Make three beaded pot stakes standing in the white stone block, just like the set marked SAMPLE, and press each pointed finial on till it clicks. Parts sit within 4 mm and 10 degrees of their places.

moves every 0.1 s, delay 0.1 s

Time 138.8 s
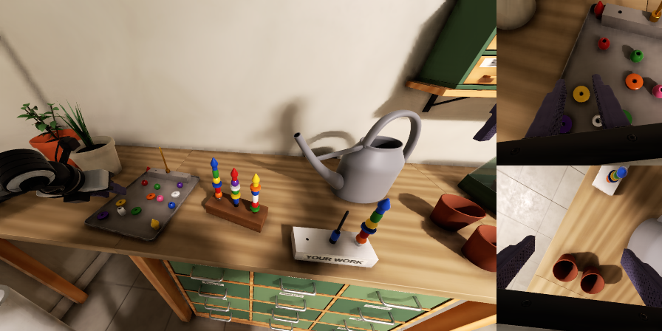C536 R605533298500600500476500597128e623499233 L391600350485579560597500524039e364542244 E506535

L500519500
L500513500
L500506500
hold
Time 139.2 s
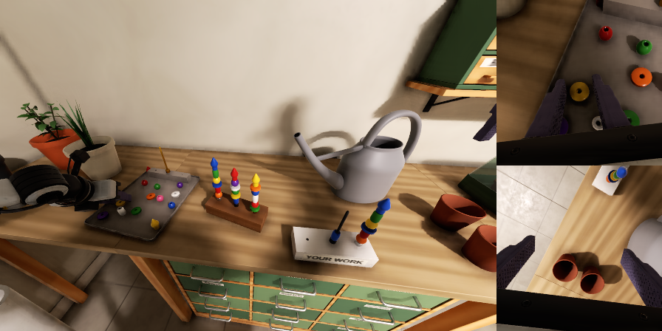C536 R605533298500600500476500597128e623499233 L391609350485579560597500524039e364543245 E506535

hold
L500500500500500500461
hold
hold
hold
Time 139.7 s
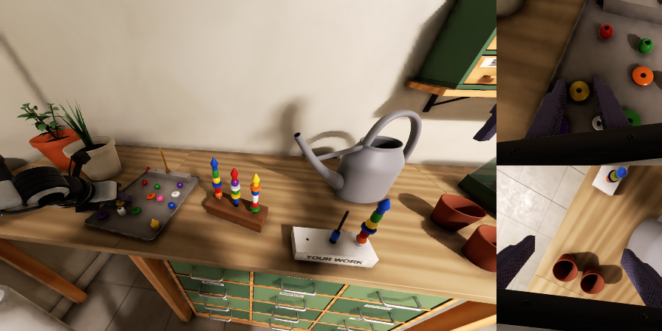C536 R605533298500600500476500597128e623499233 L391609350485579560597500524030e364543245 E506535

hold
hold
L500495500
L500486500
L500475499
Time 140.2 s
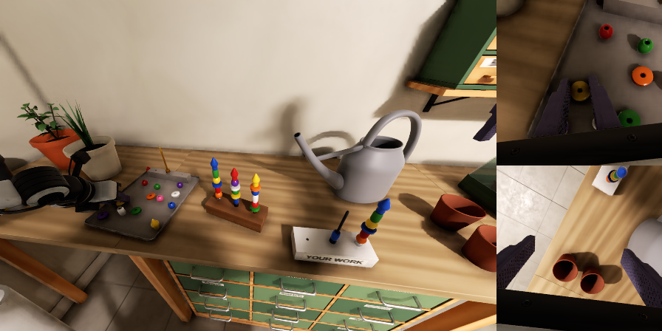C536 R605533298500600500476500597128e623499233 L391608350485579560597500524027e364543245 E506535

L501467496
L501467495
L501475496
L500485498
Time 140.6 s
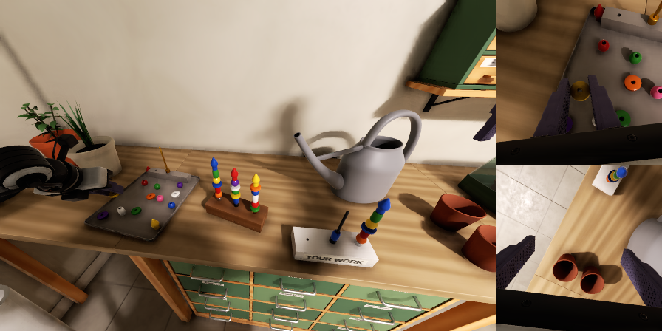C536 R605533298500600500476500597128e623499233 L391595349485579560597500524027e364542243 E506535

L500494499
hold
hold
L506495499500501500500
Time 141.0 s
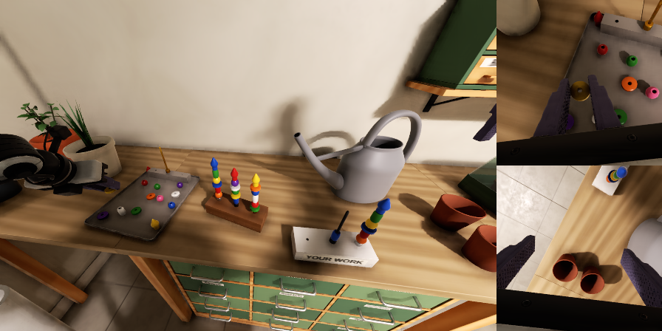C536 R605533298500600500476500597128e623499233 L391591348485579560597500524027e364542242 E506535

L514488497500503500500
L523479494500505500500
L532472492500507500500
L539467490500509500500
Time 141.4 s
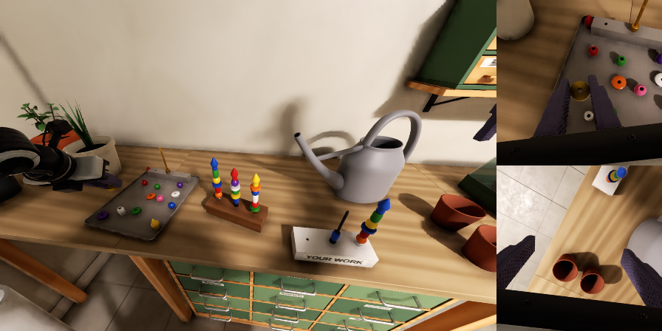C536 R605533298500600500476500597128e623499233 L397586347488579561598500519027e364541243 E506535

L544464489500510500500
L547464488499511500500
L549466487499511500500
L551470486500511500500
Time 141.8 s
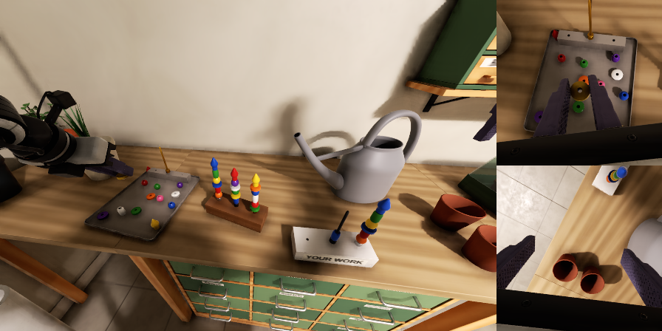C536 R605533298500600500476500597128e623499233 L416571342497579562600500505027e366540251 E506535

L553473486500511500500e513488531
L554477486499511499500e516485532
L556481485499511499500
L557486484500511500500
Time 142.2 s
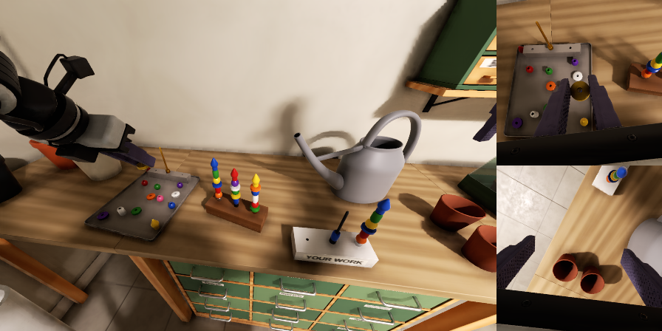C536 R605533298500600500476500597128e623499233 L439558335507579561599500488027e372535264 E506535

L558490484500511500500
L559493484500510499500
L559497484500510499500e535484532
L559500483500511500500e537485530
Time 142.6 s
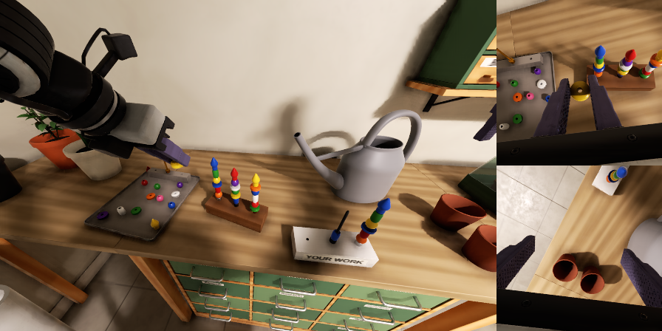C536 R605533298500600500476500597128e623499233 L465553328517579559596500473027e384529281 E506535

L559502483500511500500e539487528
L559504484500511499500
L559505484500511499500
L558507483500510499500
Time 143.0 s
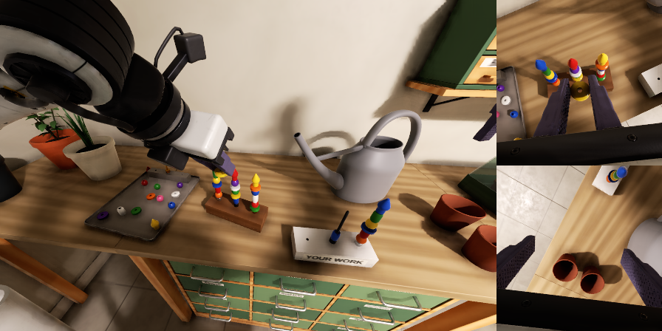C536 R605533298500600500476500597128e623499233 L491554321526579556591501457027e402522294 E506535

L558509483500510499500
L558511483500511499500
L557512483500511499500
L556513483500511499500
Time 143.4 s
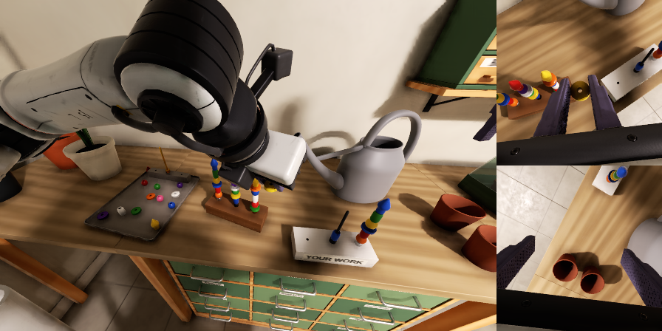C536 R605533298500600500476500597128e623499233 L517558313534579551583500444027e424521302 E506535

L555515484500510499500
L549515486500509499500e539503501
L541513488500508499500
L529508492501506499500
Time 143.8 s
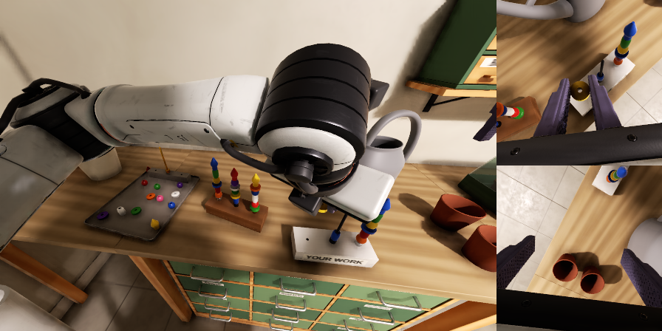C536 R605533298500600500476500597128e623499233 L540565306541579545574500432027e444522304 E506535

L518505495500504500500
L508502498
L502501499
L500500500501500499500
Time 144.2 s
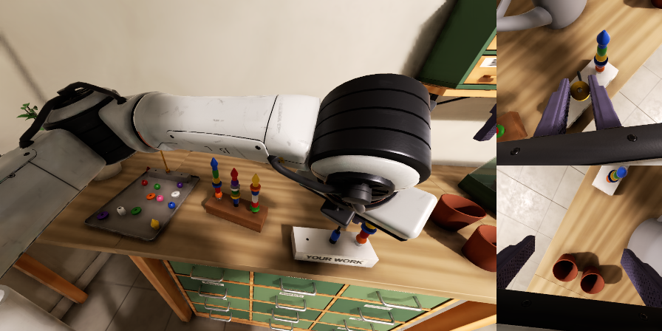C536 R605533298500600500476500597128e623499233 L550567304544579542569500428027e451523303 E506535

hold
L499500501500500500500
hold
L501500501
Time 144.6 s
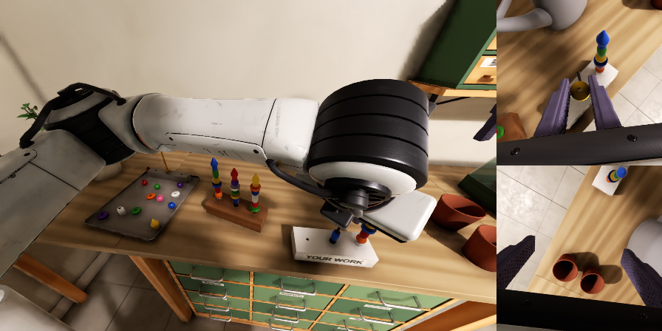C536 R605533298500600500476500597128e623499233 L550567304545579543569500428027e451523303 E506535

L507501507
L512502513
L514502514
L513502513
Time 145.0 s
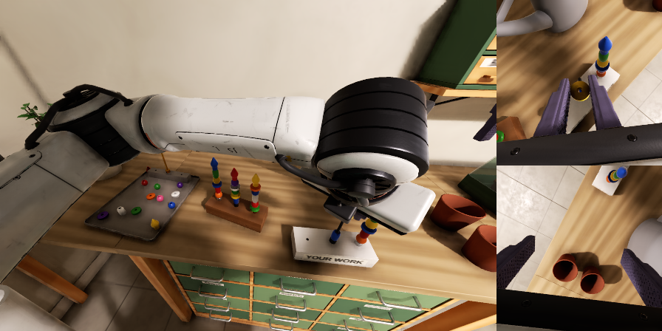C536 R605533298500600500476500597128e623499233 L552568307544579543569500428027e452524303 E506535

L508503508
L503504503
L500506500
L500508499
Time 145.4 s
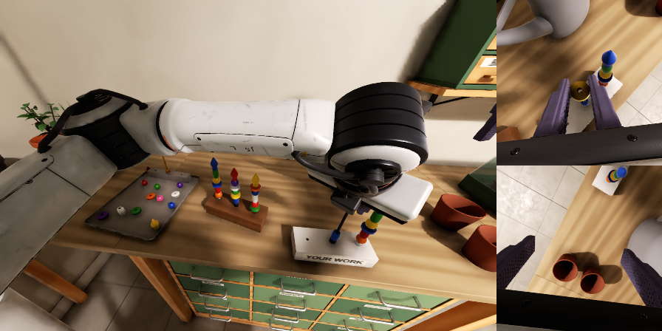C536 R605533298500600500476500597128e623499233 L556569310544579543569500428027e455525303 E506535

L500512500
L500517500
L500523500
L500527500
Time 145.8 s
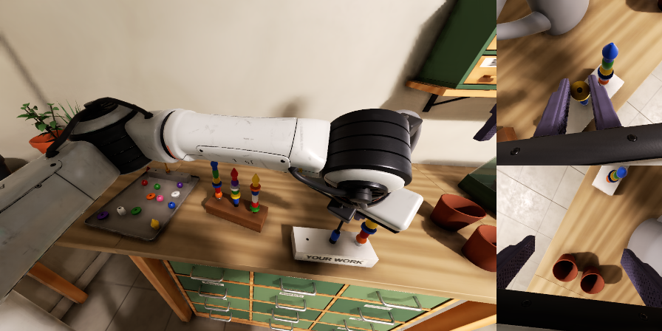C536 R605533298500600500476500597128e623499233 L556575310544579543569500428027e455528304 E506535

L500527499
L500525500
L500518500
L500511500500500500514
